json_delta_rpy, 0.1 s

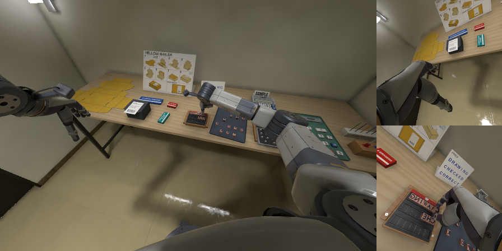R 680 -268 69, 0 0 -100, 87 -50 0, 5, tips 15 31 124, 17 58 126, 6 45 63, -10 41 56, -22 42 51. L 518 260 257, 0 0 -100, -100 0 0, 96, tips 15 12 123, 21 -106 124, 4 -106 125, -13 -107 122, -28 -104 102. Base. Camera 127 -21 573, 66 -18 -73, -26 -96 0

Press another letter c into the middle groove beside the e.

{"right": {"position": {"x": -0.9, "y": 9.0, "z": -3.7}, "rotation": {"roll": 0.1, "pitch": 0.4, "yaw": 0.7}, "grip": 0.00}}
